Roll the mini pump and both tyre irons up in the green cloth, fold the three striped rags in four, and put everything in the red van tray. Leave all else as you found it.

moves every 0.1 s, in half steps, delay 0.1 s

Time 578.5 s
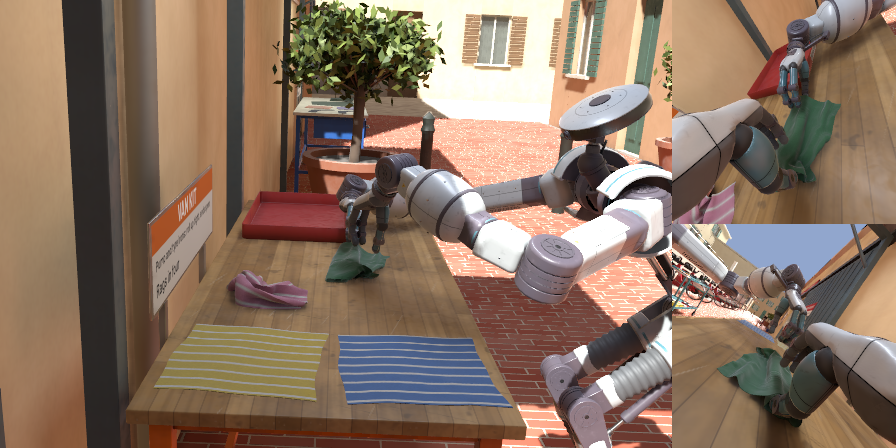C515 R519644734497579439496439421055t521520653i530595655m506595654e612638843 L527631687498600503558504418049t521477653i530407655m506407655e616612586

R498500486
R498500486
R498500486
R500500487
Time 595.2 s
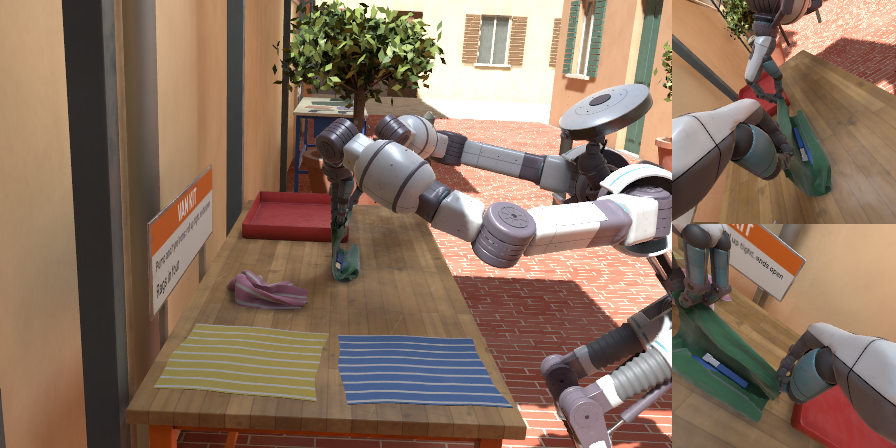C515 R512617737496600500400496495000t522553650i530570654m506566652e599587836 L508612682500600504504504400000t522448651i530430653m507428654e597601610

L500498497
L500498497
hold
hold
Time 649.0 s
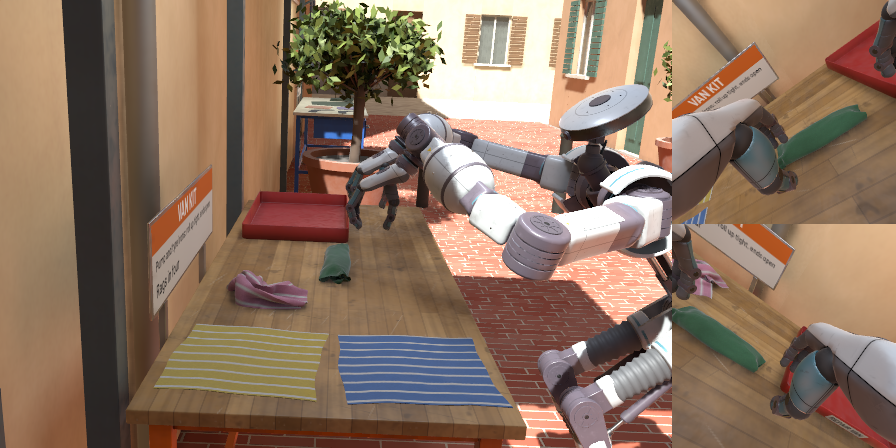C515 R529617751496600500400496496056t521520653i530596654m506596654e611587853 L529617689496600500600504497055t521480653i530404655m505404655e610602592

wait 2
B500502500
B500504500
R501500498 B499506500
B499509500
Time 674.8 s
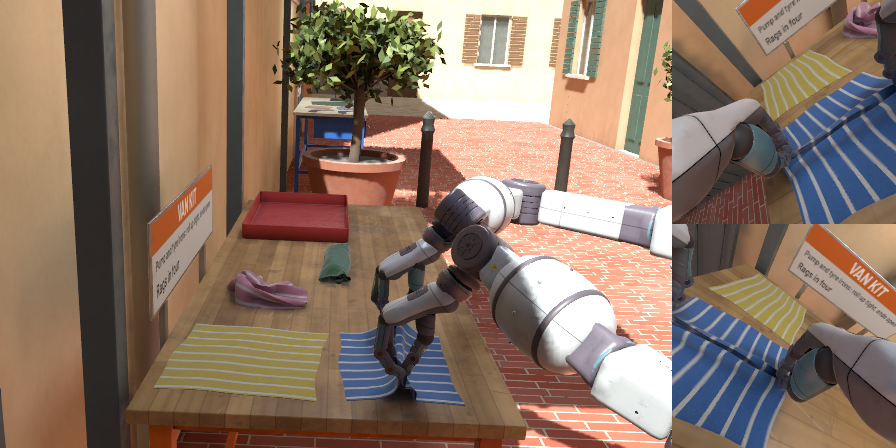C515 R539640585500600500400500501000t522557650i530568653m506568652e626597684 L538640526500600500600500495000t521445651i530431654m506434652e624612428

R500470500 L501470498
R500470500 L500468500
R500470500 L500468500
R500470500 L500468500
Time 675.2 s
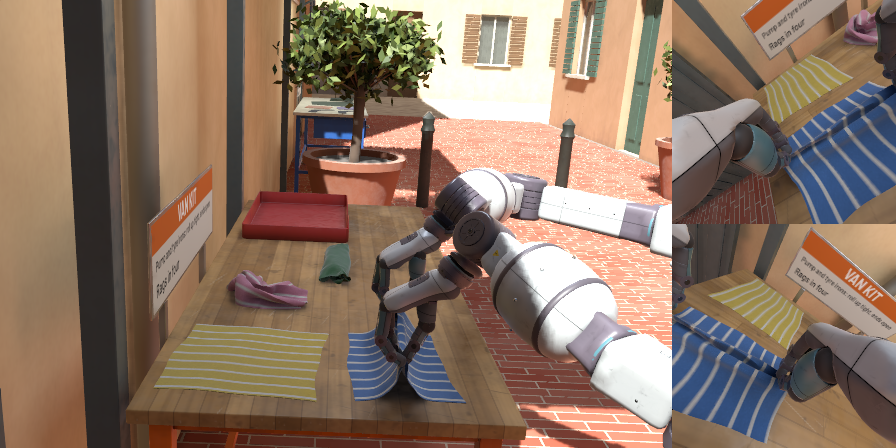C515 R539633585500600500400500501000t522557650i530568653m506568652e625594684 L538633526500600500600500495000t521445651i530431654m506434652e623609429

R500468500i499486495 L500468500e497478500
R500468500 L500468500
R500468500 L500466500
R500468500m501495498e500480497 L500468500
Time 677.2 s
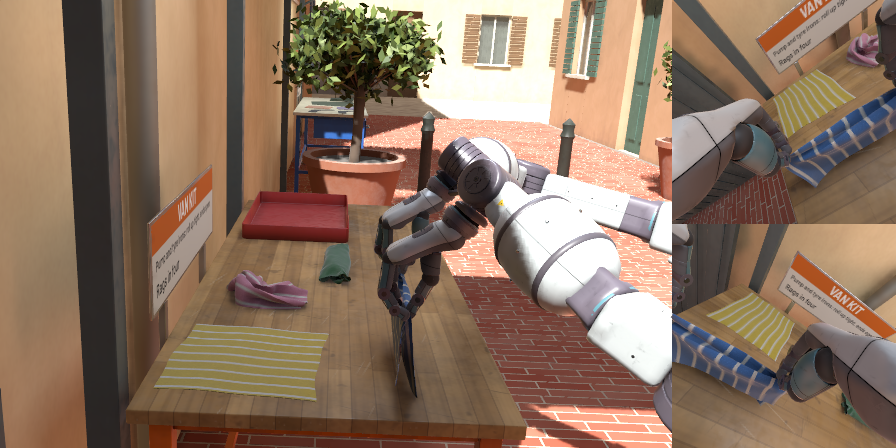C515 R539614586500600500400500501000t522556650i529568654m506567652e625585682 L538613526500600500600500495000t521445651i530431654m506434652e620599432

hold
hold
hold
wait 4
R508498499 L509498502
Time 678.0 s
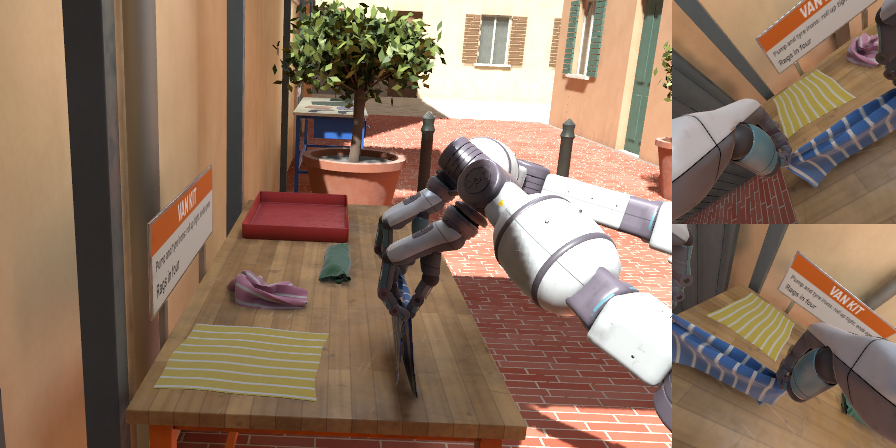C515 R539614586500600500400500501000t522556650i529568654m506567652e625585682 L538613526500600500600500495000t521445651i530431654m506434652e620599432

R518496499 L520496500
R533494500 L533494500
R543494501e513490513 L542494502
R546496500 L547496502
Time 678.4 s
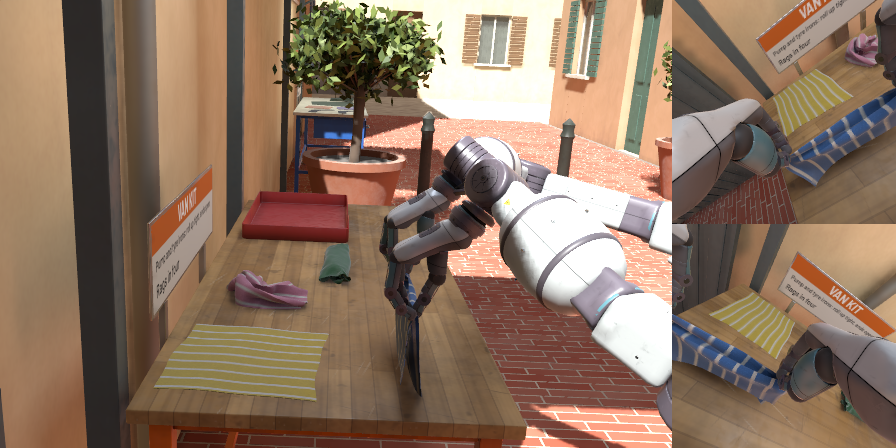C515 R544613585500600500400500501000t522556650i529568654m506567652e627585684 L543613526500600500600500495000t521445651i530431654m506434652e622599429

R547498502 L548498500e514492483
R551502500 L548502500
R550502501 L550502501
R537504501 L541504499
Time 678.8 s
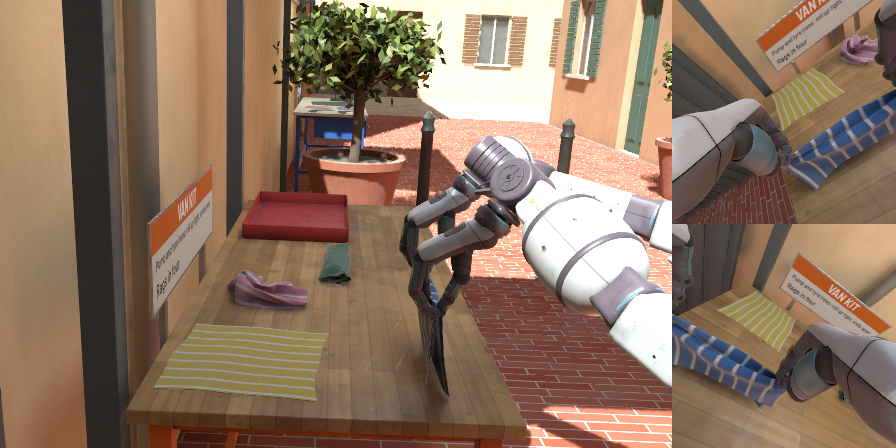C515 R555613586499600500400499501000t522556650i529568654m506567652e630585688 L554613526500600500600500495000t521445651i530431654m506434652e625599425

R521508499 L526506500
R500522500 L500522500
R480536500e495510496 L480536500
R469538501500500497500e494512495 L469538501
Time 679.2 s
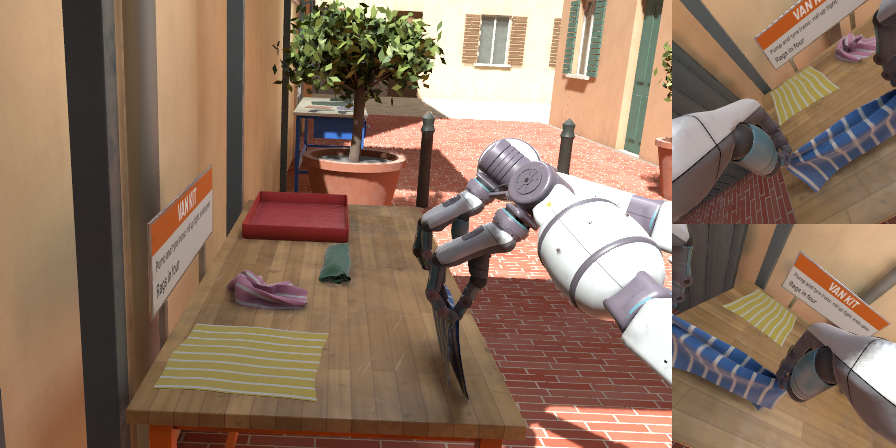C515 R558616586499600500400499501000t522556650i529568654m506567652e631587689 L558616526500600500600500495000t521445651i530431654m506434652e626601424

R464530500e492512494 L464532500
R464526500e489512489 L466526501
R466528498e491514493 L467528500
R466528498 L463526499
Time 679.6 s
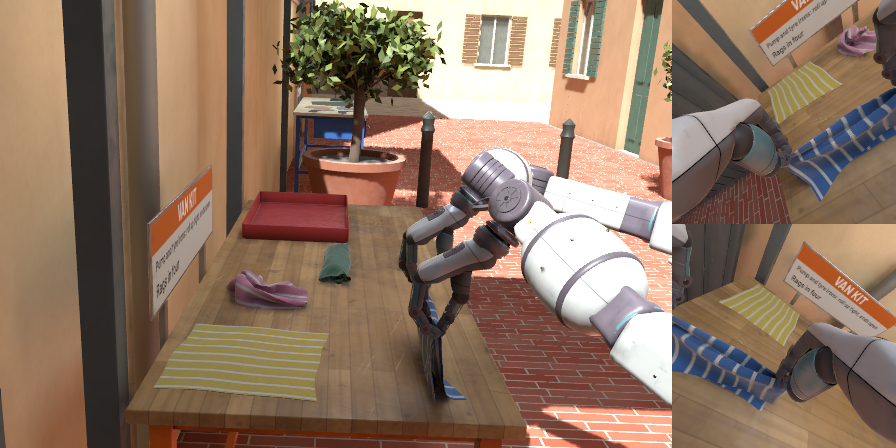C515 R551623585501600500400501501000t522557650i529568654m506567652e628589687 L550623526501600500600499495000t521445651i530431654m506434652e625604426

R466530501 L464530497
R466530501 L467532500
R467530500 L469530501e496508505
R468530498 L469530501
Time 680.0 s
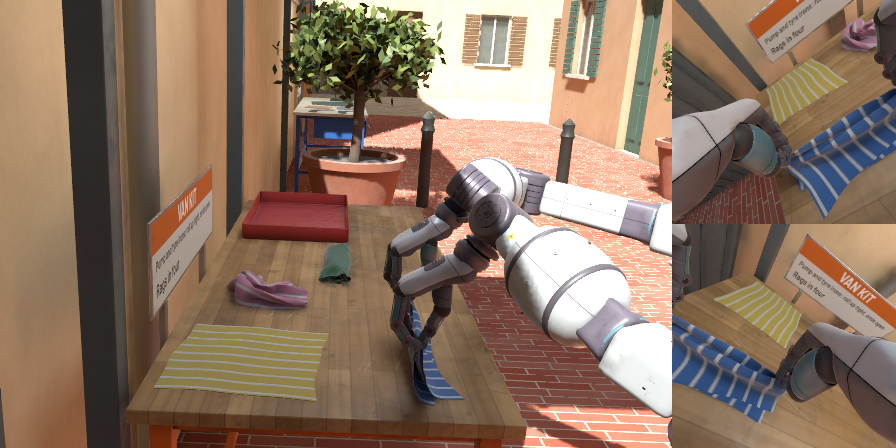C515 R543629586501600500400501501000t522557650i529568654m506567652e626593685 L542629526501600500600499495000t521445651i530431654m506434652e623607428

R470530499 L467530500
R469530501 L468532498
R469532501e493510492 L468532498
R469532501e493510492 L470532499
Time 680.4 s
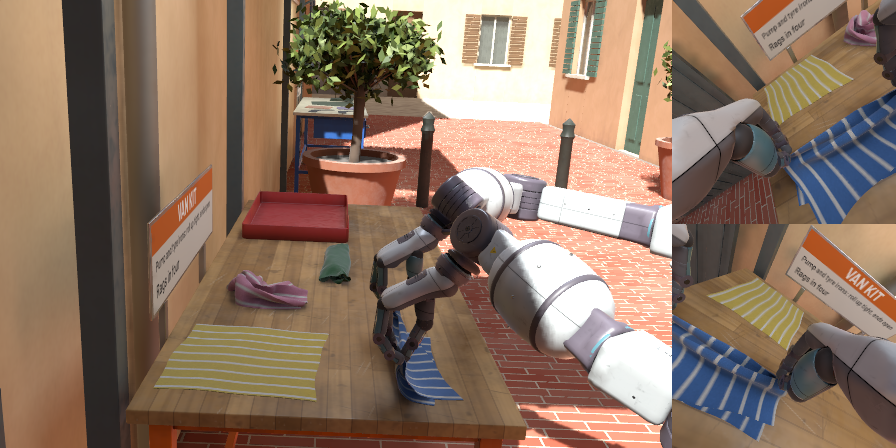C515 R536636585501600500400501501000t522557650i529568654m506567652e624596682 L535636526501600500600499495000t521445651i530431654m506434652e622610430

R470532499e490512487 L472532501
R470532499e490514487 L469532501
R469532501e490514487 L469532501
R470534502 L470534499
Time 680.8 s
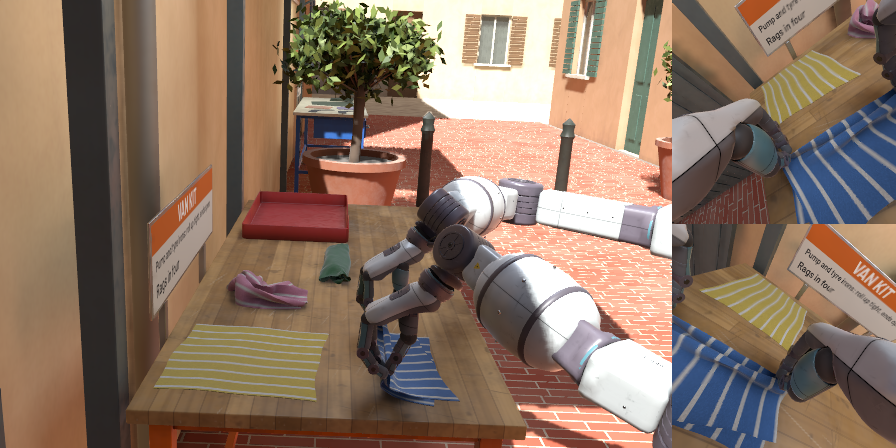C515 R529643585501600500400501501000t522557650i529568654m506567652e622599679 L528643526501600500600499495000t521445651i530431654m506434652e621613433

R472532501 L471532498
R478526498 L477524500
R484518500 L484518500
R493508499 L493510499
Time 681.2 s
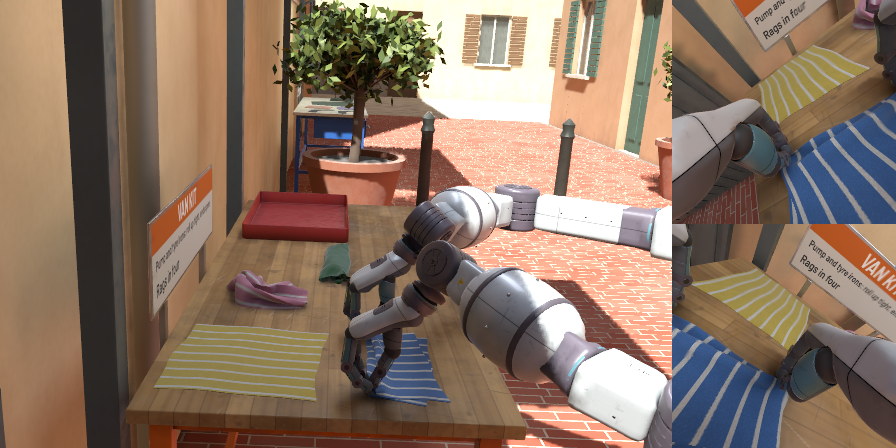C515 R524650585501600500400501501000t522557650i529568654m506567652e620602677 L523649526501600500600499496000t521445651i530431654m506434652e619616435

hold
R500500500
L500502500
hold
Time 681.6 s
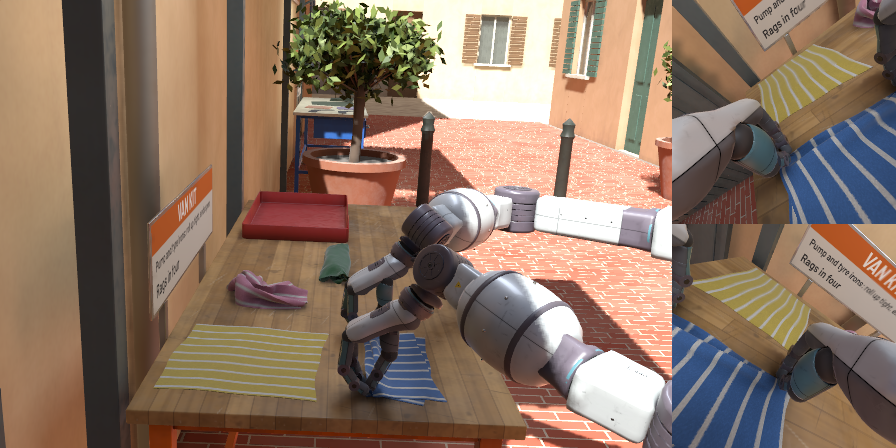C515 R523650585500600500400500501000t522557650i529568654m506567652e620602677 L522650526500600500600500495000t521445651i530431654m506434652e620616435

hold
hold
R498502499
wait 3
R497502500t502514495i500487495 L497502500t503483493i500515494m500503499
R494502501t501503499i500494498m500499500 L493502499t502493497i500508497m499500500
R490500500t500489502i500504500m499506501 L487500500t500508502i500498500m500493502
R488500499t500488503i500503501m499504502 L487500500t500509502m500495502
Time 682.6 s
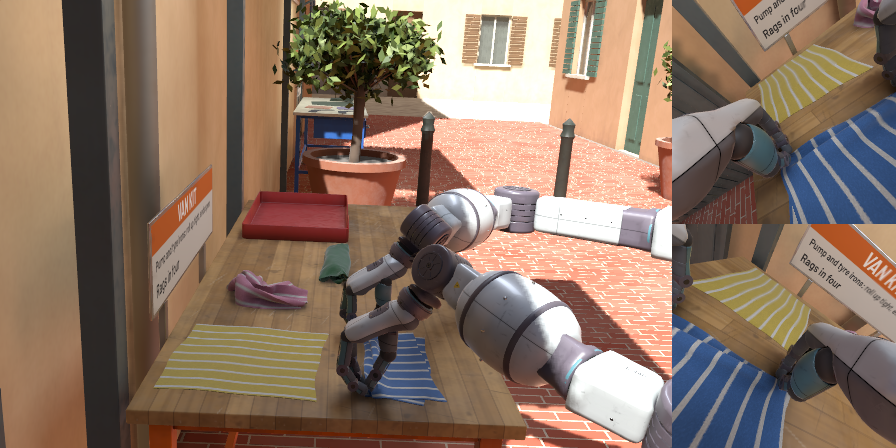C515 R522650585501600500400501501000t521554651i530569654m506569653e620602676 L521650526500600500600500495000t521447651i530431654m506432653e619616436

R487500500t500485503i500506501m500507502 L487500500t500513502i499494500m500493501
R486498499t500491502m500503501 L490496500t500507501i500497500m500498500
R482496501t500490501i500506500m500505500 L492492501t500506500i500496500m500496500
R479494501t500495501i500501500m500501500 L494488501t500502500m500498500
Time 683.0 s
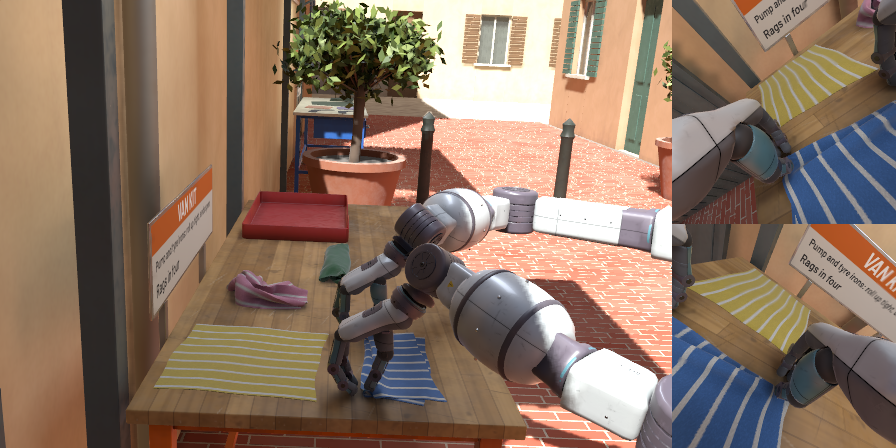C515 R519650585501600500400501501016t521539653i530575655m506575655e618602675 L519649526500600500600500496011t521458653i530426654m506426654e618616437

R482492501t500496500i500503500m500503500e493490489 L494482501t500504500i500495500m500495500
R486490499t500501500i500501500 L497476500t500502500i500498500m500498500
R493484499t500498499i500505500m500505500 L500474500t500505500i500495500m500495500
R501482498t500501500i500502500m500501500 L504476501t500502500i500498500m500498500
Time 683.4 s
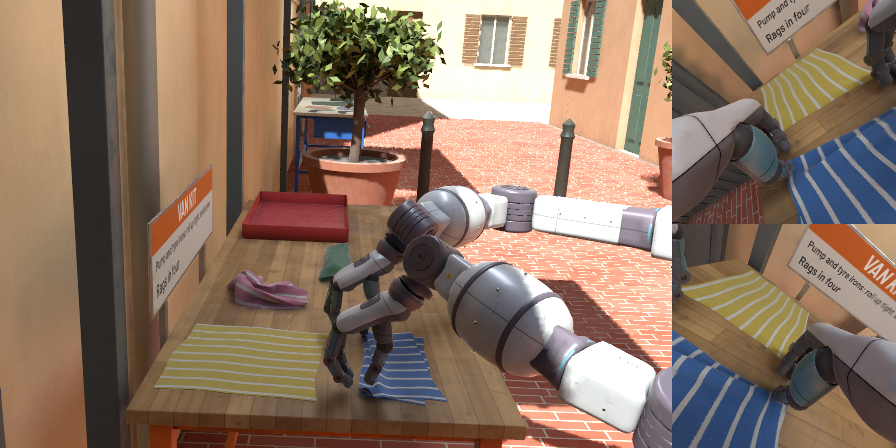C515 R515647585501600500400501501022t521536654i530578655m506579655e617600673 L518645526500600500600500495020t521462653i530422654m506422654e617613438

R507476498t500497500i500504500m500504500 L510476500t500505500i500495500m500495500e501480493
R511472499t500499500i500501500m500501500 L516476500t500502500i500498500m500498500e503482490
R516466500t500496500i500505500m500505500 L523474500t500505500i500495500m500495500
R518464499t500499500i500501500m500501500 L526476500t500502500i500498500m500498500
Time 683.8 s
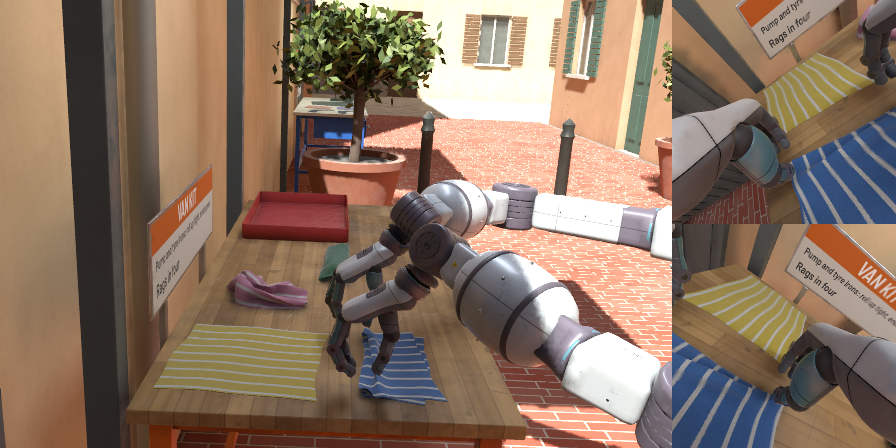C515 R518641585500600500400500501027t521534653i530582655m506582655e618598674 L521639526500600500600500495028t521466653i530418654m506417654e618610436

R518470499t500497500i500504500m500503500e505480507 L523480500t500505500i500495500m500495500
R514478498t500494500i500506500m500506500 L516486500t500507500i500493500m500493500
R508488499t500491500i500509500m500509500 L508494499t501510500i500491500m500491500
R503498500500500500500t500489500i500510500m500510500 Lt501509500i500492500m500492500
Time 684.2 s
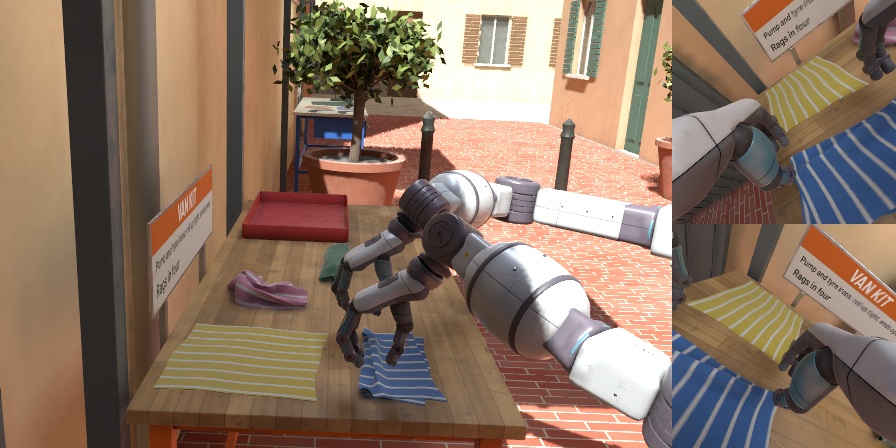C515 R521636585500600500400500501041t521528653i530589655m506589655e619595675 L525636526500600500600500495044t521474653i530409654m506409654e619609434

hold
Lt500503500
hold
Rt500501500i500499500 L503500502
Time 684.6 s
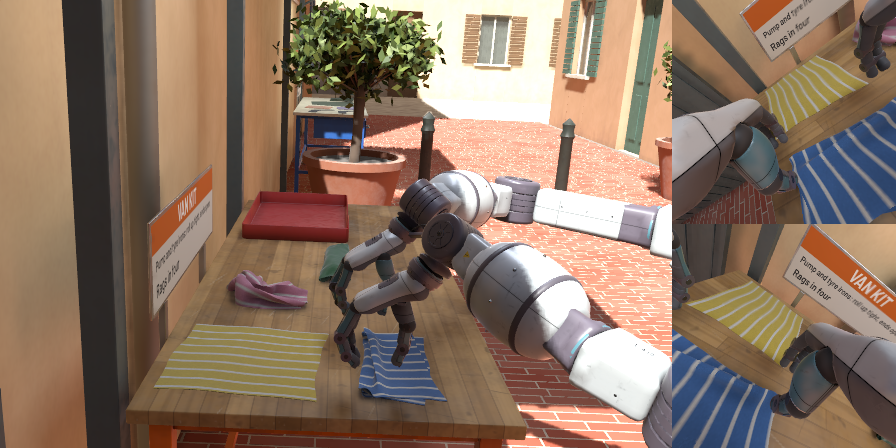C515 R521636585500600500400500501055t521520653i530596655m506595655e619595675 L525636526500600500600500495054t522479653i530405654m506405654e619609434

R506498502500494500500 L514506511500502503500
R511496506500488500500t500502500i500498500m500498500 L530514521499502507500t500499500i500501500m500501500
R518492509500480500500 L546524531501502511500
R523488510500474500500t500502500i500498500 L557528537502502514500
